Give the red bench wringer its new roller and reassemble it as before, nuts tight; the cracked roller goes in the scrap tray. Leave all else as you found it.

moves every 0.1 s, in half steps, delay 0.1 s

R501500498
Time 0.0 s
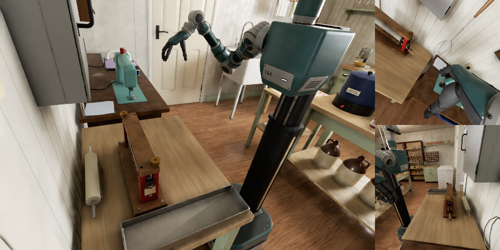C533 R486566504501600500410501457096t515488623i521606624m504606625r487607622l472604602e567570529

hold
Ri501500500r500489501l500498501
Ri502500500m501500500r500458494l502476507
Rm502500500r502437467l506446496
Rm502500500r503451448l507440468
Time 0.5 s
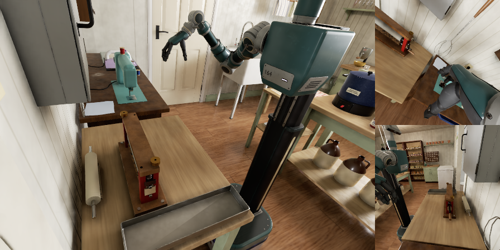C533 R486566504501600500410501457096t515488623i523605624m505606625r487575619l473587608e567570529

Ri501500500l505464455
Rl501490466
Rl500501485
Rr500501495
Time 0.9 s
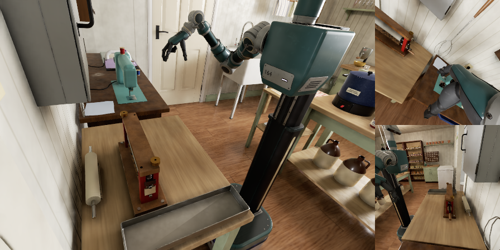C533 R486566504501600500410501457096t515488623i524605624m506606625r490539571l479538564e567570529

Rl500501497 B498504500
B492514500
B484528500
B477540499
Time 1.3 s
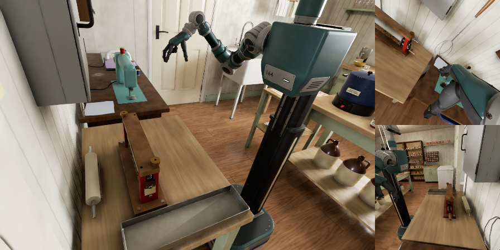C533 R488567502501600500410501457096t515488623i524605624m506606625r490540566l478539560e569570528

B473547499
B473548499
B476543500
B481533500
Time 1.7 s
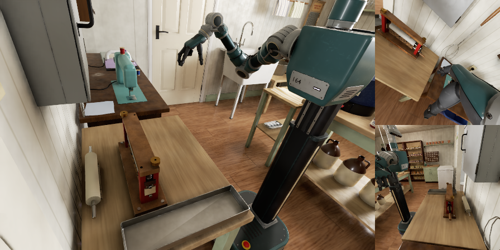C533 R507565490501600500410501457096t515488623i524605624m506606625r490540566l478539559e587570515

B488521500
hold
hold
B500500500
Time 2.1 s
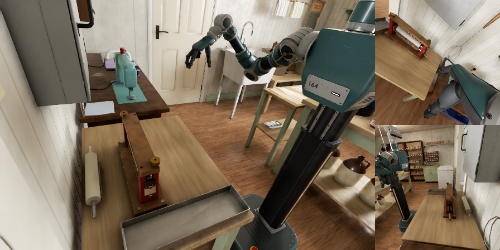C533 R516566483501600500410500457096t515488623i524605624m506606625r490540566l478539559e597570508

hold
R504494488500498503500
R496494485501498506500
R486498485500496507500
